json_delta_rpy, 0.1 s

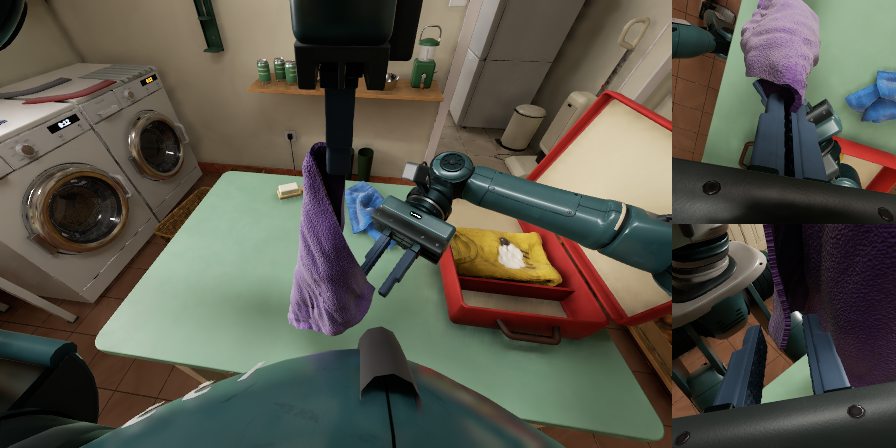R 306 -13 197, -79 50 -34, 53 84 0, 28. L 307 40 387, 0 1 -100, 99 14 1, 3. Base. Head 9 46. Camera 109 12 507, 69 10 -72, 15 -99 0

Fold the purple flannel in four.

{"right": {"position": {"x": -3.9, "y": 1.6, "z": -1.2}}, "left": {"grip": 0.00}}
